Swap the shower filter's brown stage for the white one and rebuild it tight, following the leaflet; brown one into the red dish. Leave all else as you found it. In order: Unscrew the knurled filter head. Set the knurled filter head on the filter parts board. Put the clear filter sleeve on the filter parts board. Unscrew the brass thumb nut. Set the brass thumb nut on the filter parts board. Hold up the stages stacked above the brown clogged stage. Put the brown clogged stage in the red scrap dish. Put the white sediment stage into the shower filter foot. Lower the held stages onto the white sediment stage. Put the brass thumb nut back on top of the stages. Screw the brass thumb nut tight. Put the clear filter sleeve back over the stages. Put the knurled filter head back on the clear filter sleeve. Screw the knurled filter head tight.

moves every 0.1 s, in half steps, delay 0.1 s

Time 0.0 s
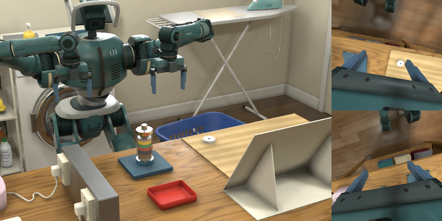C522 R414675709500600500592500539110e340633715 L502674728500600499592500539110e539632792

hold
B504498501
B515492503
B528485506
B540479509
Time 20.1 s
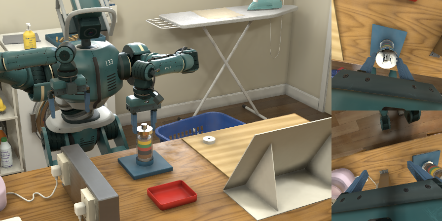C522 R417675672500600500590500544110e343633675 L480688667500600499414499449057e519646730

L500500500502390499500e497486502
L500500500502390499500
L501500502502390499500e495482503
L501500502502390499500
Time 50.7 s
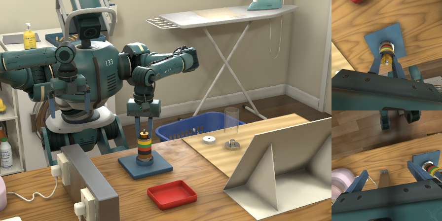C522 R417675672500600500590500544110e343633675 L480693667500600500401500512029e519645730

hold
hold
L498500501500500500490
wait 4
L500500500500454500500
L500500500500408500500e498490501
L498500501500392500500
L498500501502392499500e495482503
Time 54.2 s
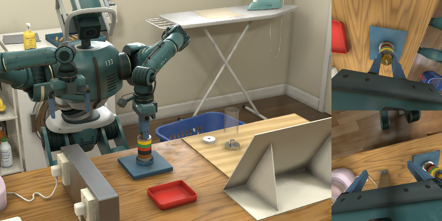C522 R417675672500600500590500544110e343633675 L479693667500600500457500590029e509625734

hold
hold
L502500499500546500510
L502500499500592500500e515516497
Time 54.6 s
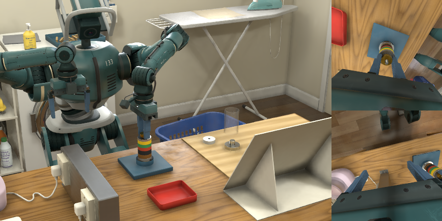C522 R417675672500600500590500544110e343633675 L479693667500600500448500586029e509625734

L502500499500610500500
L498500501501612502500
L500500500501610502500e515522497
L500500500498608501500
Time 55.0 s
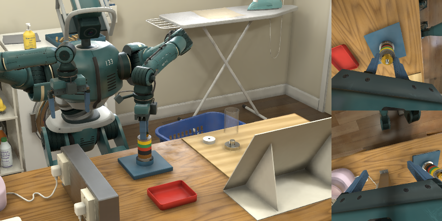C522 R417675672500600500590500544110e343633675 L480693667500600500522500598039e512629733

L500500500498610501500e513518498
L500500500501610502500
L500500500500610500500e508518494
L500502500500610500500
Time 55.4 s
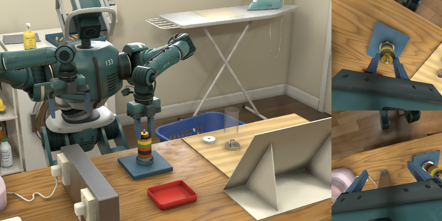C522 R417675672500600500590500544110e343633675 L480693666499600500587501550039e515634733

L500500500500610500500e507516495
L500500500500612500500
L498500501501608502500
L500500500501608502500e505516497
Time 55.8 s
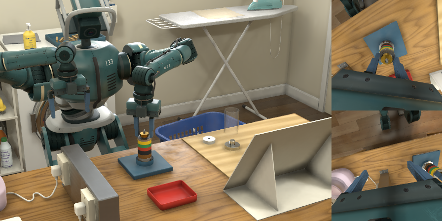C522 R417675672500600500590500544110e343633675 L480693667500600500595500468039e517637732

L500500500500608500500
L500500500500610500500e503512498
L500500500498612501500
L500500500498612501500
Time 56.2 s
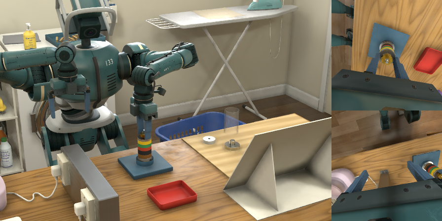C522 R417675672500600500590500544110e343633675 L480693667500600500541500409039e518641731

L500500500500610500500e500510497
L500500500500608500500
L500500500500608500500
L500502500500610500500e502512496
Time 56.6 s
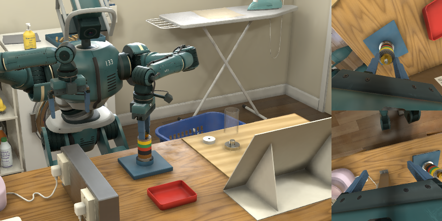C522 R417675672500600500590500544110e343633675 L480693667500600500460500408039e519644731

L499500498501610502500
L500500500500608500500e502508499
L500500500498608501500
L500500500500600503482
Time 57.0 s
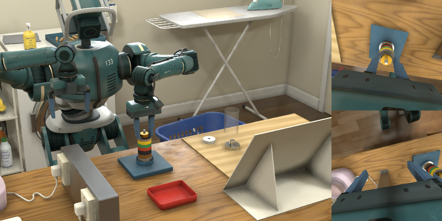C522 R417675672500600500590500544110e343633675 L480693667500600500405500469039e519647730

L500502500500558500500
L500500500500506500500
L500500500500450500500e498488501
L500500500500410500500
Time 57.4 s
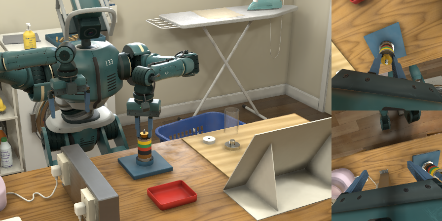C522 R417675672500600500590500544110e343633675 L480693667500600500401500511029e520649730

L500500500500394500500
L497500500502390499500e494484502
L497500500502390499500
L497500500500392497500
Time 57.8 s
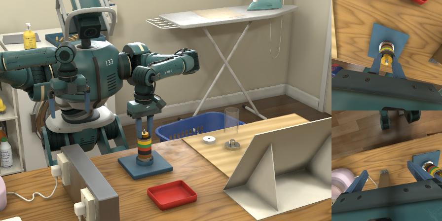C522 R417675672500600500590500544110e343633675 L480693667499600500420499441029e519646730

L497500500500392497500e494484502
L497500500500392500500
L497500500500390500500
L496500498500390500500e493486500
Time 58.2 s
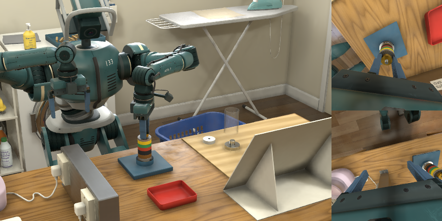C522 R417675672500600500590500544110e343633675 L480693667500600500489500401029e519643731

L496500498500390500500
L496500498500392500500e491480501
L496500498500392500500
L498500497500392500500
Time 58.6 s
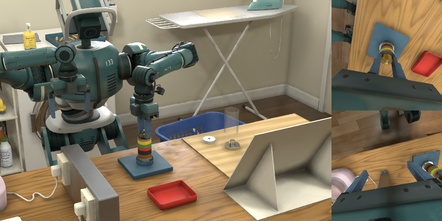C522 R417675672500600500590500544110e343633675 L480693667500600500566500425029e518640732

L498500497500392500500e491484501
L498500497500392500500
L498500497499390498500
L498500497499390498500e487476502
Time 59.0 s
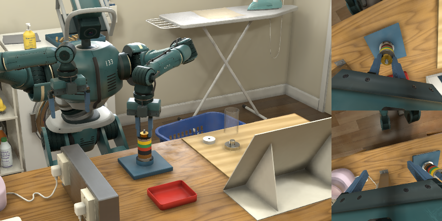C522 R417675672500600500590500544110e343633675 L480693667499600500600501497029e517636732

L498500497499390498500
L499500496500392497500
L500500497502392499500e484480502
L500500497499390498500
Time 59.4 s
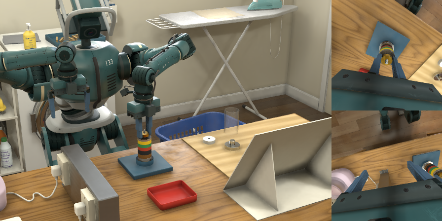C522 R417675672500600500590500544110e343633675 L480693667500600500570500572029e515632733

L500500497499390498500
L500500497500392497500e482476503
L499500498502392499500
L499500498500398500500e481476504
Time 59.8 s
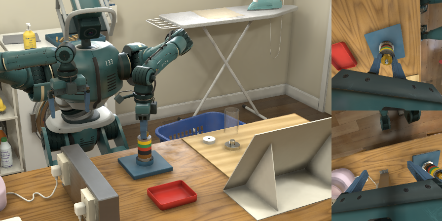C522 R417675672500600500590500544110e343633675 L480693667500600500495500600029e511628734

L500500500500436500500
hold
hold
hold
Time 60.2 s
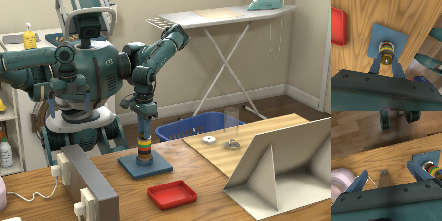C522 R417675672500600500590500544110e343633675 L480693667499600500448500586029e509624734

L500500500500546500510
L500500500500592500509
L500500500500608500500e514520495
L500500500500610500500
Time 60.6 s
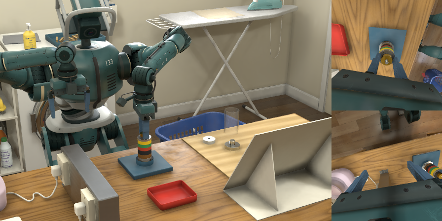C522 R417675672500600500590500544110e343633675 L480693667500600500480500598038e511627734

L499498498500608500500
L502500499501608502500e512520496
L502500499501610502500
L500500500498610501500
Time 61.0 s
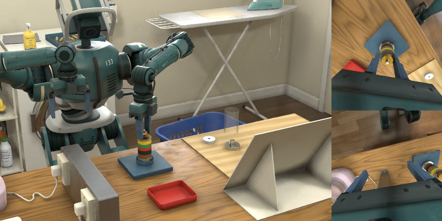C522 R417675672500600500590500544110e343633675 L480692667500600500559500581038e514631733

L500502500500608500500e509516499
L500502500500610500500
L498500501501610502500
L501500502501610502500e508516497
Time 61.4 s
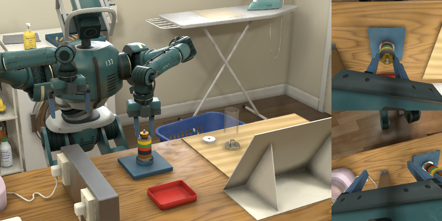C522 R417675672500600500590500544110e343633675 L480692666500600500599500510038e516636732

L500500500500610500500
L499500498498608501500
L500500500500610500500e503512498
L500500500500610500500
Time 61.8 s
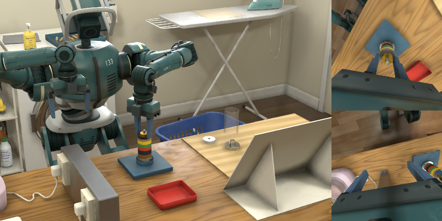C522 R417675672500600500590500544110e343633675 L480692667500600500574500433038e518640731

L500500500500610500500
L500502500501610502500e503514498
L500500500498610501500
L500500500498610501500
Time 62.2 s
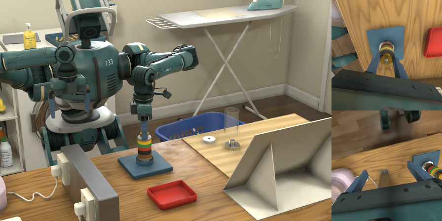C522 R417675672500600500590500544110e343633675 L480693667500600500500500400038e518643731

L500500500500610500500e503512498
L500500500500608500500
L500500500500610500500e500508497
L502502499500610500500
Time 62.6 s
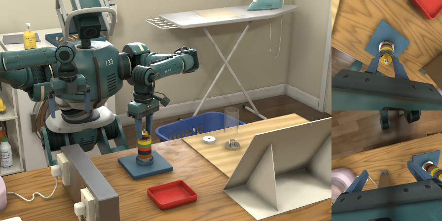C522 R417675672500600500590500544110e343633675 L480692667500600500426500433038e519646730

L500500500501610502500
L500500500501600502483e502508499
L500500500500558500500
L500500500500504500500
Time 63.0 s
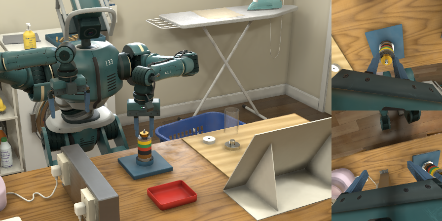C522 R417675672500600500590500544110e343633675 L480693667500600500400500507033e519648729

L498500501500450500500
L498500501499410498500e500490503
L498500501499394498500
L498500501500390500490e497486502
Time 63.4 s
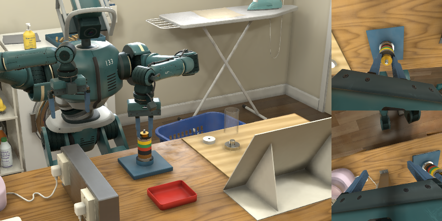C522 R417675672500600500590500544110e343633675 L480693667500600500402500479029e520647730

L498500501500392500500
L497500500502392499500
L497500500502390499500e496488501
L497500500500390500500
